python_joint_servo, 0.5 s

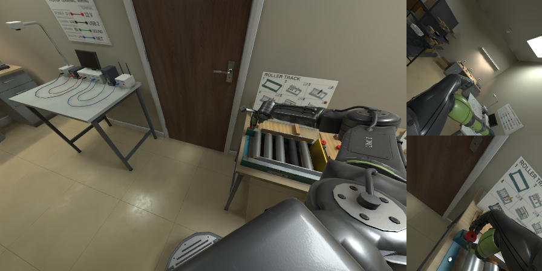R joints 72 75 -94 84 49 -49 71, 495 -556 75, 0 0 -100, 75 -66 0, 22, tips 15 28 124, 24 65 125, 6 65 125, -10 40 60, -21 40 53. L joints -7 104 59 143 47 -97 165, 382 340 622, 99 -15 3, -14 -99 -2, 96, tips 15 12 123, 21 -106 124, 4 -106 125, -13 -107 122, -28 -104 102. Torso joints 458. Base. Head -26 47. Camera 93 -36 627, 61 -30 -73, -43 -90 0
right.servo_j([1.256, 1.309, -1.649, 1.458, 0.862, -0.856, 1.248])
right.gripper.move(0.022)
right.move_thumb(0.015, 0.028, 0.124)
right.move_index(0.024, 0.065, 0.125)
right.move_middle(0.006, 0.065, 0.125)
right.move_ring(-0.010, 0.040, 0.060)
right.move_little(-0.021, 0.040, 0.053)
left.servo_j([-0.124, 1.821, 1.025, 2.497, 0.825, -1.690, 2.874])
left.gripper.move(0.096)
left.move_thumb(0.015, 0.012, 0.123)
left.move_index(0.021, -0.106, 0.124)
left.move_middle(0.004, -0.106, 0.125)
left.move_ring(-0.013, -0.107, 0.122)
left.move_little(-0.028, -0.104, 0.102)
torso.move(0.458)
base.move(0.000, 0.000, 0.000)
head.move(-0.449, 0.819)

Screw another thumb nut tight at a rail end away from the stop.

right.servo_j([1.303, 1.222, -1.683, 1.432, 0.821, -1.108, 1.576])
right.gripper.move(0.006)
right.move_thumb(0.020, 0.053, 0.115)
right.move_index(0.021, 0.052, 0.121)
right.move_middle(0.006, 0.053, 0.121)
right.move_ring(-0.010, 0.042, 0.056)
right.move_little(-0.021, 0.041, 0.052)
left.servo_j([-0.123, 1.823, 1.026, 2.495, 0.828, -1.689, 2.873])
torso.move(0.457)
